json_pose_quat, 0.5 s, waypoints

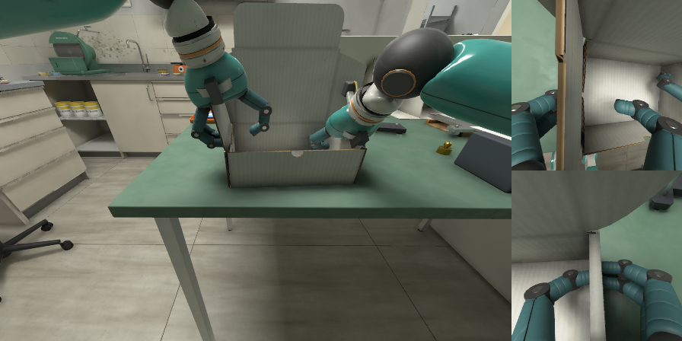R 600 -171 17, 66 4 -75, 6 -100 0, 4, tips 0 -10 128, 12 12 129, -12 12 129. L 532 32 69, 35 -24 -91, 3 -96 27, 44, tips 0 31 130, 12 -29 130, -12 -30 130. Base. Head 0 32. Camera 196 1 202, 85 0 -52, 0 -100 0
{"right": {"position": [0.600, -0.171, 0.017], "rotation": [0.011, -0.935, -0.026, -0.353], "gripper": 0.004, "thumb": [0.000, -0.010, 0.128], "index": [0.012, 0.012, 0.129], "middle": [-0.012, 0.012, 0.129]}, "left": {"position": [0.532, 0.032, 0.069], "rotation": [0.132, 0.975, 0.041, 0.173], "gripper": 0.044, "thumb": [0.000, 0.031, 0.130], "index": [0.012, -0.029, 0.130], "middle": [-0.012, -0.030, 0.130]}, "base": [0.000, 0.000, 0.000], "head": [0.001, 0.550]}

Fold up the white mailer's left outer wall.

{"right": {"position": [0.598, -0.171, 0.000], "rotation": [0.009, -0.935, -0.023, -0.353], "gripper": 0.001, "thumb": [0.000, -0.001, 0.123], "index": [0.012, 0.003, 0.126], "middle": [-0.012, 0.003, 0.126]}, "left": {"position": [0.527, 0.067, 0.069], "rotation": [0.132, 0.975, 0.041, 0.172], "gripper": 0.043, "index": [0.012, -0.028, 0.129], "middle": [-0.012, -0.028, 0.130]}}
